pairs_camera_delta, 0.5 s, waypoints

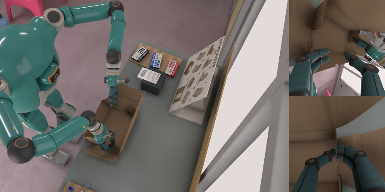R -158 242 1378, 35 62 70, -34 78 -52, 0, tips 0 -9 145, 12 6 145, -12 5 147. L -162 35 1444, -5 97 22, -2 22 -97, 39, tips 0 29 146, 12 -28 146, -12 -28 146. Base. Camera 1358, 6 -53 -84

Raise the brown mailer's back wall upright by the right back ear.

R: position x=-1 y=+2 z=+4 rotation rx=+0.1 ry=-0.5 rz=+0.3 grip=+1 thumb thumb_x=+0 thumb_y=+23 thumb_z=-14 index index_x=+0 index_y=-17 index_z=-8 middle middle_x=+0 middle_y=-22 middle_z=-12 | L: position x=+17 y=+15 z=+9 grip=+1 thumb thumb_x=+0 thumb_y=+0 thumb_z=+0 index index_x=+0 index_y=+0 index_z=+0 middle middle_x=+0 middle_y=-1 middle_z=+0 | base forward=+0 left=+0 turn_left=+0.0
